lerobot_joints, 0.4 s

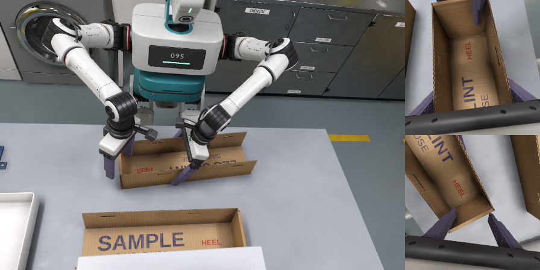R joints 126 22 -121 71 -57 90 -22, 537 -176 930, 1 -7 -100, 87 -48 4, 85. L joints 127 15 -129 84 -32 51 -40, 509 -10 877, 6 -41 -91, -99 -14 0, 120. Torso joints 196. Base. Camera 1046 -99 1775, -59 18 -79, 8 98 16
{"right_j1.pos": 125.8, "right_j2.pos": 21.6, "right_j3.pos": -120.6, "right_j4.pos": 70.7, "right_j5.pos": -56.9, "right_j6.pos": 90.0, "right_j7.pos": -21.6, "right_grip.pos": 67, "left_j1.pos": 127.4, "left_j2.pos": 14.7, "left_j3.pos": -129.1, "left_j4.pos": 84.4, "left_j5.pos": -32.3, "left_j6.pos": 51.4, "left_j7.pos": -40.4, "left_grip.pos": 94, "t1.pos": 196.1, "forward.pos": 0.0, "left.pos": 0.0, "turn_left.pos": 0.0}

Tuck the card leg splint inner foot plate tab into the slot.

{"right_j1.pos": 123.0, "right_j2.pos": 23.2, "right_j3.pos": -122.6, "right_j4.pos": 75.0, "right_j5.pos": -60.9, "right_j6.pos": 85.5, "right_j7.pos": -20.5, "right_grip.pos": 66, "left_j1.pos": 127.1, "left_j2.pos": 15.0, "left_j3.pos": -129.1, "left_j4.pos": 84.0, "left_j5.pos": -32.6, "left_j6.pos": 52.4, "left_j7.pos": -41.5, "left_grip.pos": 89, "t1.pos": 194.7, "forward.pos": 0.0, "left.pos": -0.1, "turn_left.pos": 0.0}
